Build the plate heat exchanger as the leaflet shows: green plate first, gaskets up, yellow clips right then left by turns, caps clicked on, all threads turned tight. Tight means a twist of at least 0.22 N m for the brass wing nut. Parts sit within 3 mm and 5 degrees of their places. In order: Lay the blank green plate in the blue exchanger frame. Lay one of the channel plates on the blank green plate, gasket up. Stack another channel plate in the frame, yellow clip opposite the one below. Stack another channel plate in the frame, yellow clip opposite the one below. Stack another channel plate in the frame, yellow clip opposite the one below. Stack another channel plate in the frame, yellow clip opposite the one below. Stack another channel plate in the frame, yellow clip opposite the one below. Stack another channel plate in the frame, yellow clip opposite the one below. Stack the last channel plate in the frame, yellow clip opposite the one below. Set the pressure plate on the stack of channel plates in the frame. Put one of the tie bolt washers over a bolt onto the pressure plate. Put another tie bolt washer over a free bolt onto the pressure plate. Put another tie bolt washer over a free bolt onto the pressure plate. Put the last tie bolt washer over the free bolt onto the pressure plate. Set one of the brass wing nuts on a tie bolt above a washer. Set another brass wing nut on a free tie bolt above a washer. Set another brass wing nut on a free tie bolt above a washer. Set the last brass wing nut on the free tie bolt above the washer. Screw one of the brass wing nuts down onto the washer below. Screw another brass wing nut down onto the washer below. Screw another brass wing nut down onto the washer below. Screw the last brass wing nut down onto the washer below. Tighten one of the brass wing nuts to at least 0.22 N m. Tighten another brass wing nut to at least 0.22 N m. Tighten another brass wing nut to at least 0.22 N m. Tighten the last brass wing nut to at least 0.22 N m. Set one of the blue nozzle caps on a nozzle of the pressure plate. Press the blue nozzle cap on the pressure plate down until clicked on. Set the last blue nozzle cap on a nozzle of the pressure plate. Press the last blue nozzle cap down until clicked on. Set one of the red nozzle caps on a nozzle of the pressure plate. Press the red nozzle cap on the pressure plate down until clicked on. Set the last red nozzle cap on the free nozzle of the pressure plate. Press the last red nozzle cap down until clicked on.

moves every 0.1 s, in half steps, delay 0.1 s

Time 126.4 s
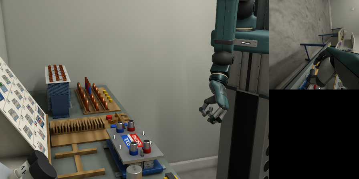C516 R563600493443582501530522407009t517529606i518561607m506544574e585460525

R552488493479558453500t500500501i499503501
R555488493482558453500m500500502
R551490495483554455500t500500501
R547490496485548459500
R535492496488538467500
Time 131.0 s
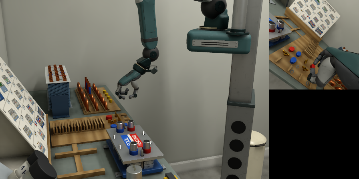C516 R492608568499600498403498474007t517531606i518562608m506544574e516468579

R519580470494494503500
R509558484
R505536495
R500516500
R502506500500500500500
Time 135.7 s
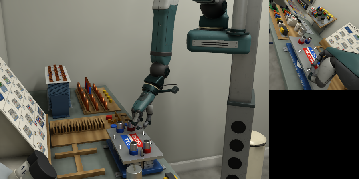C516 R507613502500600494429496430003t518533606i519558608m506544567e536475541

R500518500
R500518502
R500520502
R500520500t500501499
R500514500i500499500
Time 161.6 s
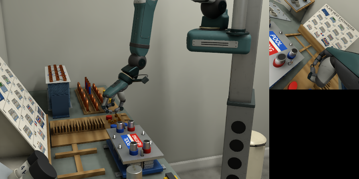C516 R479606527497600493412494452003t518534606i519559608m506545565e524470560

R579490395498476498500
R583500392497476496500
R583500392497476496500
R583500392500474498500
R580504397500476498500
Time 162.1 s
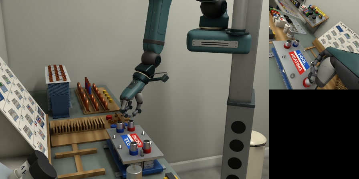C516 R498602501501600492424495435003t518534606i519559608m506544564e536467546

R566528418498482498500
R546552444498488498500
R523556473
R508544490
R502524500
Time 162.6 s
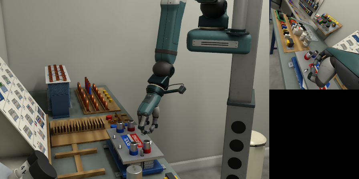C516 R512610483503600492434496425003t518534606i519559608m506544564e543476536

R504508499
hold
hold
R498506502
R498514502
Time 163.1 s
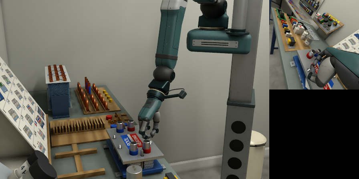C516 R512613483503600492434496425003t518534606i519559608m506544564e543479535

R498518502
R498520500
R500520502
R500520500t500502499i500497498
R500514500t500501500i500499499
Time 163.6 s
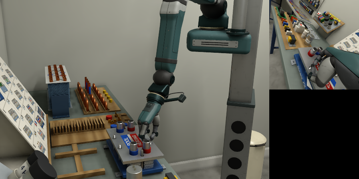C516 R512617483503600492434496425003t518534606i519558608m506544564e542482534

R500506500t500499500i500501500
R498500500t500496500i500504500
Ri500503500
Rt500499500i500503500m500499503
Rm500500506
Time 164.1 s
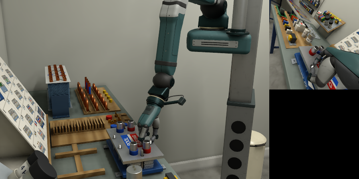C516 R512619483503600492434496425007t518531606i518561608m506544564e542484533

R500498502i499500500m500499510
R500486502t500502500i500497499m500500506
R500468500t500503499i500495498m500500499
R500438500t500501500i500499500m500500501
R497420507m500500502
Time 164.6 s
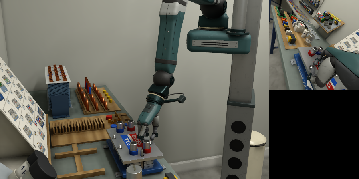C516 R512616483503600492434496425004t518533606i518560607m506544572e542481534

R485428540500508500500m500500502
R471452579500516500500i500501500m500500502
R460478608500522498500m500500501
R455494617500524500500
R456500619500526500500
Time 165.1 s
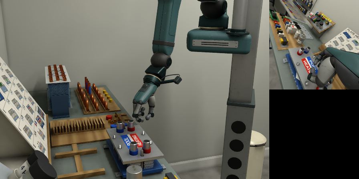C516 R507602496502600491427495431005t518533606i518561608m506543574e540466543

R454502619500528500500
R452506621500528500500
R452514621500530500500
R458538610500528500500
R464564597500524500500
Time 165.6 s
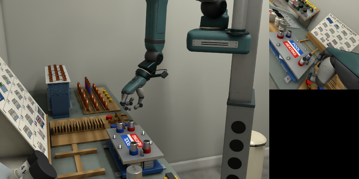C516 R496603526500599489413495451005t518533606i518561608m506543574e529465556

R470582575500518500500
R478584555500514500500
R488566533
R493544516500504502500
R497520505
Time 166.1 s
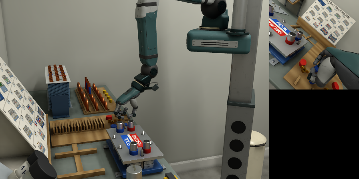C516 R490621543499599489407495465005t518533606i518561608m506543574e517482563

R498508502
hold
hold
R500508500
R500516500
